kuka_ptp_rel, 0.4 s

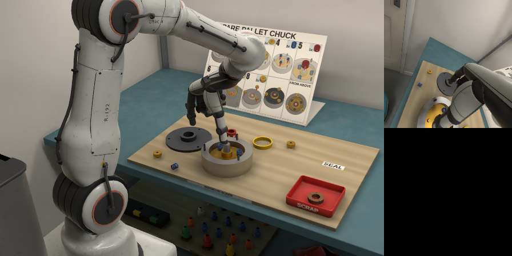R joints 14 10 111 22 74 -124, 541 23 123, -3 1 -100, 36 93 0, 83, tips 21 -7 177, 22 132 178, 9 62 105, -14 57 94, -30 55 85. Torso joints 481. Base. Camera -450 -595 776, 72 49 -49, 53 -85 -6

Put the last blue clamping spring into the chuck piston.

PTP_REL {A1 -0.81, A2 -9.03, A3 11.45, A4 10.04, A5 -18.65, A6 28.49}
GRIP(57.2)
SET_thumb({thumb_x 0.2, thumb_y 15.9, thumb_z 0.3})
SET_index({index_x 0.0, index_y -15.8, index_z 0.2})
